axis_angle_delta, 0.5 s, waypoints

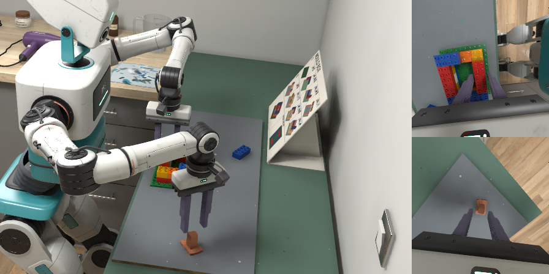R 465 -328 83, 0 0 -100, -82 -57 0, 45. L 342 13 71, 0 0 -100, -100 -1 0, 41. Base. Camera 517 -1508 1024, -3 87 -50, 99 9 9

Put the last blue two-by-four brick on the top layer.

right position: 0.0 0.1 0.0; rotation: -0.01 -0.39 0.92 0.2
left position: 6.2 4.2 3.4; rotation: -0.01 -0.02 -1.00 7.9; gripper: 4.8
base: 0.0 0.0 0.0
